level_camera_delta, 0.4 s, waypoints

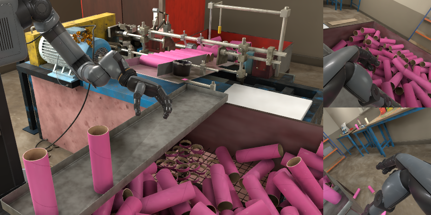R -595 475 698, 88 45 -12, -18 8 -98, 96, tips 17 -13 122, 29 106 123, 6 107 125, -18 107 121. L -29 484 937, 14 56 -82, -97 -8 -23, 74, tips 17 -1 124, 28 -92 125, 6 -92 125, -17 -92 121. Base. Camera 847, 0 45 89, 100 1 0

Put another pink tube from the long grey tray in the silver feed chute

R500500500 L386512378467519488501t500500500i500500500m500499500r500500500
